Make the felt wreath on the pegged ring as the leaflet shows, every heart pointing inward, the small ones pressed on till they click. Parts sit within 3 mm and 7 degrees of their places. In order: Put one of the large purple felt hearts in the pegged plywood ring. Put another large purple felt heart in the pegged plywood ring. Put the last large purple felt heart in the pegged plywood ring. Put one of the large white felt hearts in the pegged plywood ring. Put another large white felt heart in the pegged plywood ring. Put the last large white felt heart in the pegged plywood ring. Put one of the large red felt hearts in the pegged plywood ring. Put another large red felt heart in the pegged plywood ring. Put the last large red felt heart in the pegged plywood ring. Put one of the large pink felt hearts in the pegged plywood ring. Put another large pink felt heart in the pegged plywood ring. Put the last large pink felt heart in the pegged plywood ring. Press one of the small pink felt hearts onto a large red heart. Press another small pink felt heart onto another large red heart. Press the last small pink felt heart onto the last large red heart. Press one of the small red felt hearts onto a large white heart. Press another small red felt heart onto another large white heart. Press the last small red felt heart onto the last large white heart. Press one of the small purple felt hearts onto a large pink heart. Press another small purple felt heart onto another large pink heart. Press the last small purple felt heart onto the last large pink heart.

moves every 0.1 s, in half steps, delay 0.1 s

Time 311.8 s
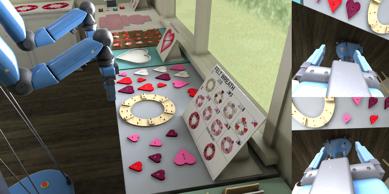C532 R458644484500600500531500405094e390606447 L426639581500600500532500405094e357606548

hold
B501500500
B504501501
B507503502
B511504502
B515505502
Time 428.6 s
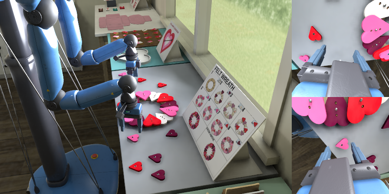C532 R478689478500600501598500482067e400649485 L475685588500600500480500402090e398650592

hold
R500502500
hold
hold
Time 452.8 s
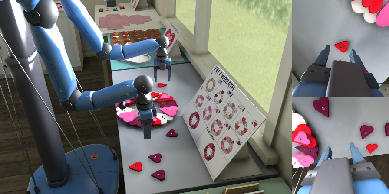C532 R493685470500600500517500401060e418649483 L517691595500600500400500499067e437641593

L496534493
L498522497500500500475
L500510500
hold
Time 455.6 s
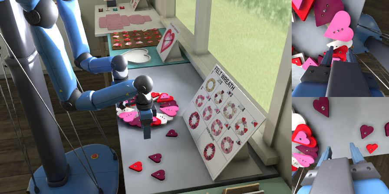C532 R493685470500600500517500401060e418649483 L465688527500600500401500483044e410648582

L500502500
hold
hold
hold
L502510499500498500500
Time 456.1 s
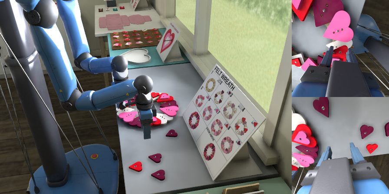C532 R493685469500600500517500401060e418649483 L465688527500600500401500483044e410648582

L503520498500494500500
L503522501
L502520499500500500496
L500522500
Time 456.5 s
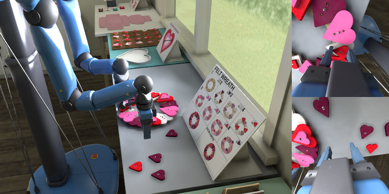C532 R493685469500600500517500401060e418649483 L466693526500600500402500481047e410648582

L500524500500500500500
L500524500
L500522500500500500490
L500508500
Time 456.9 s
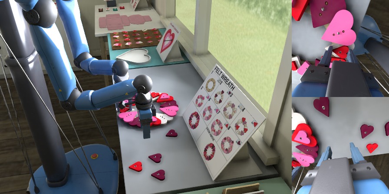C532 R493684470500600500517500401060e418649483 L466694526500600500402500481049e410648582

L500496500
L500492500
hold
hold
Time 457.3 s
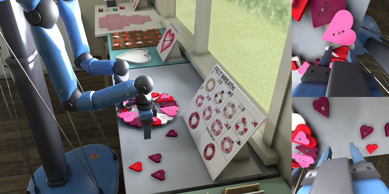C532 R493685469500600500517500401060e418649483 L466693526500600500402500481050e410648582

hold
hold
hold
hold
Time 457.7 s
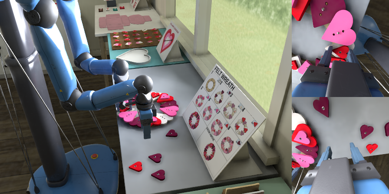C532 R493685469500600500517500401060e418649483 L466693526500600500402500481050e410648582

R500500500 L500502500
L500506500500500500510
hold
hold
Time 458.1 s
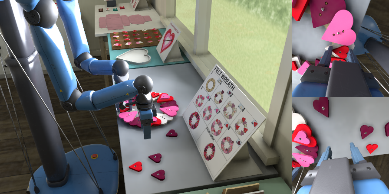C532 R493685469500600500517500401060e418649483 L466694526500600500402500481054e410648582

hold
R499500498500498500507 L498498501
R496500489500486500500 L498482501
R491500473500468500500 L499466503
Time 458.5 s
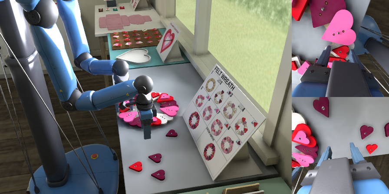C532 R493685468500600500522500402060e418649483 L466692527500600500402500481060e410648582

R485500451500442500500 L495462515
R479500431500422500500 L488466530
R476500423500412500500 L476478558
R475500422500408500500 L464492590
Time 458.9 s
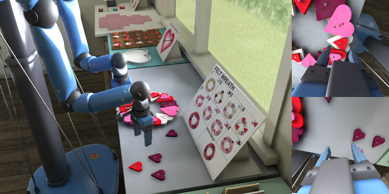C532 R489685454500600501570500428067e417649481 L463685534500600499402500481060e406649586

R475502422498406501500 L457500608
R475508422497406499500 L456500611
R479514429499416498500 L457500613
R484520449498438501500 L454502617
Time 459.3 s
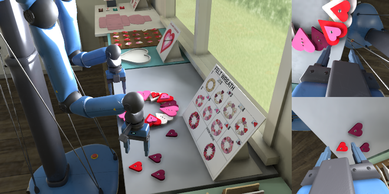C532 R484687438500600501599500490067e418649478 L453685558500600499402500481060e388649599

R491522468498462501500 L456502607
R496516486 L468500576
R499508498 L482500545
L493500520
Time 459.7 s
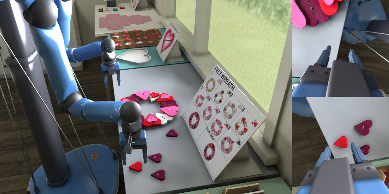C532 R482690433500600500600500506067e418649477 L446685576500600499402500481060e372645601

hold
hold
hold
hold
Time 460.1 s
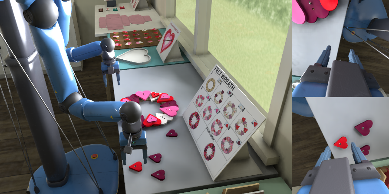C532 R483691434500600500600500506067e418649477 L446685576500600500402500481060e372645601

R499520503500496500500
R500538504
R502534503500498500500
R500522500500500500476
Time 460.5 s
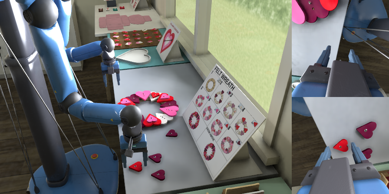C532 R483696434500600500600500508067e417649478 L446685576500600500402500481060e372645601

hold
R500504500 L500500500
hold
hold
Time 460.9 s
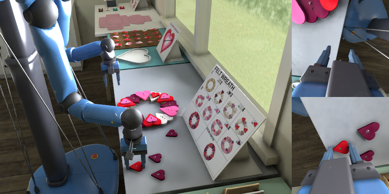C532 R483698434500600500600500508047e417649478 L446685576500600500402500481060e372645601

hold
hold
hold
R498482501
R499464503
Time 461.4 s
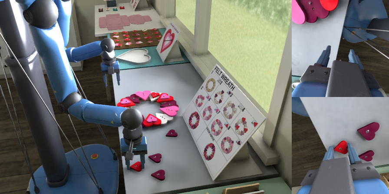C532 R483698434500600500600500508045e417649478 L446685576500600500402500481060e372645601

R507454517499506498500
R516452539500514500500
R529460573500526500500
R542472605500538500500
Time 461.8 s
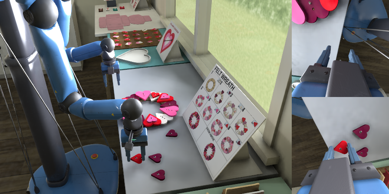C532 R484689439500600500600500503045e417649478 L446685576500600500402500481060e372645601

R548486618500542500500
R549496620500542500500
R546502619503542501500
R548502618503544501500
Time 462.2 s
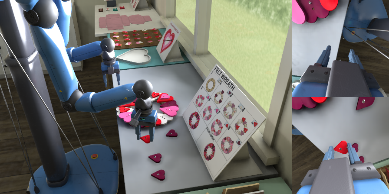C532 R495685467500600499595500469045e421648482 L446685576500600500402500481060e372645601

R549500620502544499500 L500500500
R549500620502544499500
R549500620502544499500
R547500616502540499500
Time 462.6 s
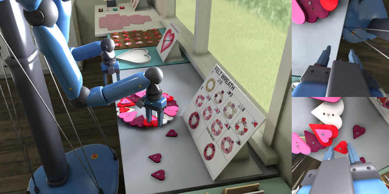C532 R506685493500600499579500439045e431646488 L446685576500600500402500481060e372645601

R534508587502530499500
R521516552502520499500
R511516523
R503510505
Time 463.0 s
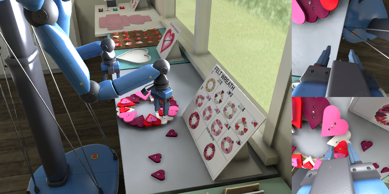C532 R512687510500600499565500424045e436644492 L446685576500600500402500481060e372645601

R502504499
hold
hold
R502510499
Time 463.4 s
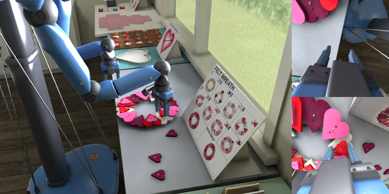C532 R513688510500600500565500424045e436644492 L446685576500600500402500481060e372645601

R502522496
R502522496500502500500
R501520497500502500497
R500522500
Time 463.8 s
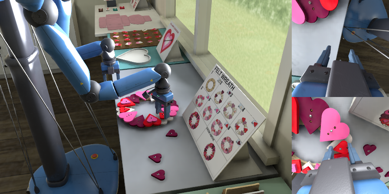C532 R513692510500600500564500424047e436645491 L446685576500600500402500481060e372645601

R500526500
R500524500
hold
R500510500501500502490
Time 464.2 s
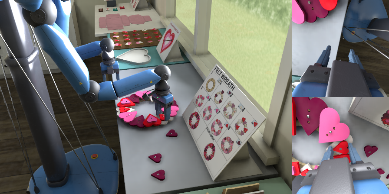C532 R513694509501600500564499423050e436644491 L445685576501600500402500481060e372645601

R498496501
R498494501
R500494500
hold
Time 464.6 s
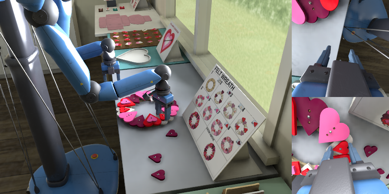C532 R513693510500600500564500423050e436645491 L446685576500600500402500481060e372645601

hold
hold
R500500500
hold
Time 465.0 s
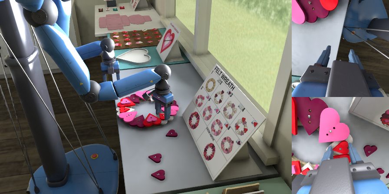C532 R513693510500600500564500424050e436645491 L446685576500600500402500481060e372645601

R498502501
R497506499498500501510
hold
R500502500
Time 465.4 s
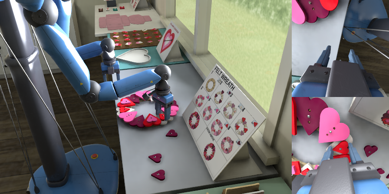C532 R513694510500600500564500424050e436645491 L446685576500600500402500481060e372645601

hold
hold
hold
R500496500
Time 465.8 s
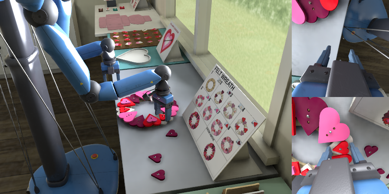C532 R513694510500600500564500424060e436645491 L446685576500600500402500481060e372645601

R500480500
R501464497502498499500
R499460482502494499500
R497464463500490500507
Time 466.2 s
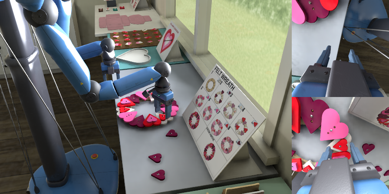C532 R513687508500600500566500425060e436645491 L446685576500600500402500481060e372645601

R493480428498480501500
R489494398498472501500
R488500387500470500500
R488500384500468500500
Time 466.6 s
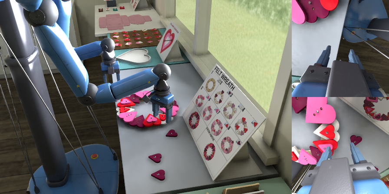C532 R511685488500600500579500439067e433646485 L446685576500600500402500481060e372645601

R488500384500468500500
R488500384498468501500
R488500384498468501500
R488500384498468501500
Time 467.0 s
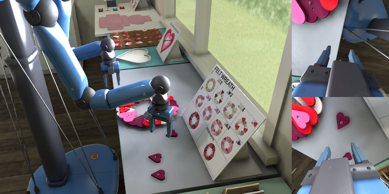C532 R509685462500600501592501460067e433646479 L446685576500600500402500481060e372645601

R487500382497468499500
R488502384499468498500
R488508384500468500500
R490514388498470501500
